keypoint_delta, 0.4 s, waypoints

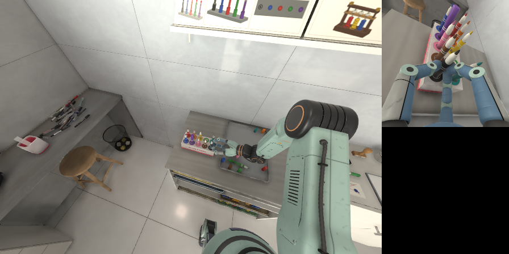R 136 687 388, -80 40 44, 48 0 88, 7, tips 0 -16 146, 5 8 143, -6 8 143. Base. Camera 787, 0 79 61, 100 0 0

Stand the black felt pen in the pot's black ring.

R499500500497501494504501507t500495500i504503500m496502500 B499500500
